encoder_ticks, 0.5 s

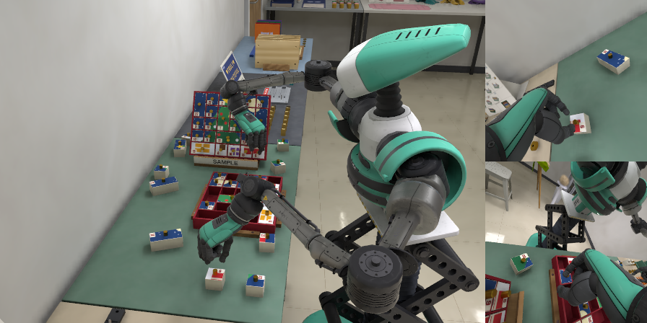R joints 123 82 -115 102 127 -102 -110, 362 -359 118, -1 0 -100, -67 74 1, 9, tips 15 30 124, 15 64 126, 7 44 74, -10 40 66, -21 39 59. L joints 75 55 -69 121 44 -83 68, 522 166 83, 0 0 -100, -99 -11 0, 10, tips 15 -29 124, 15 -65 126, 6 -44 74, -10 -40 66, -22 -39 60. Torso joints 199. Base. Camera 533 1078 826, -8 -88 -46, -100 9 0
3449,2985,741,3214,3494,891,801,9,15,30,124,15,64,126,7,44,74,-10,40,66,-21,39,59,2901,2673,1268,3419,2544,1103,2823,10,15,-29,124,15,-65,126,6,-44,74,-10,-40,66,-22,-39,60,199,0,0,2048

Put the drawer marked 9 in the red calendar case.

3449,2985,741,3214,3494,891,801,9,15,29,124,15,64,126,7,44,74,-10,40,65,-21,39,59,2863,2674,1248,3405,2499,1142,2834,9,15,-29,124,15,-65,126,6,-44,74,-10,-41,65,-22,-39,59,199,0,0,2048
